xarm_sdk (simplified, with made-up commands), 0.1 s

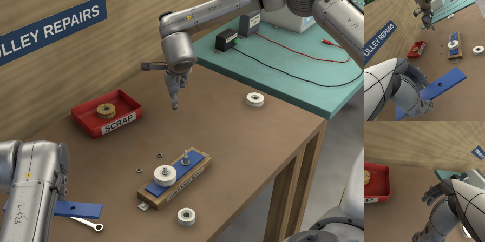R 726 -203 101, 1 0 -100, 64 -77 0, 73, tips 11 6 134, 26 96 135, 7 96 136, -11 43 71. L 586 322 180, 0 0 -100, -57 82 0, 27, tips 15 -29 134, 26 -72 135, 7 -73 135, -11 -47 60. Base. Camera 12 628 861, 50 -61 -61, -77 -64 1
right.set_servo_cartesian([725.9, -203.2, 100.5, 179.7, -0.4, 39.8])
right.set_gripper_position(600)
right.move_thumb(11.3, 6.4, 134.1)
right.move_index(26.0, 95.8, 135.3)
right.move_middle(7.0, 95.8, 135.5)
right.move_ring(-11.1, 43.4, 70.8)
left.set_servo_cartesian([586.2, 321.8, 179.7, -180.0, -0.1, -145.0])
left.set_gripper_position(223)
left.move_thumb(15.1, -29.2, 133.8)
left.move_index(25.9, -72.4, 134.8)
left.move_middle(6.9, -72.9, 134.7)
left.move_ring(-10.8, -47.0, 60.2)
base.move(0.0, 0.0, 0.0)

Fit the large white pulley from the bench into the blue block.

right.set_servo_cartesian([698.9, -252.9, 100.8, 179.8, -0.3, 49.8])
right.move_thumb(11.0, 6.6, 134.0)
right.move_index(25.9, 96.0, 135.3)
right.move_middle(6.3, 95.9, 135.5)
right.move_ring(-11.1, 43.4, 70.9)
left.set_servo_cartesian([586.6, 322.4, 179.6, -180.1, -0.1, -145.0])
left.set_gripper_position(104)
left.move_thumb(16.1, -43.3, 130.6)
left.move_index(25.1, -65.7, 133.1)
left.move_middle(6.4, -66.7, 132.1)
left.move_ring(-10.8, -47.1, 60.2)
base.move(-0.1, 0.0, 0.0)
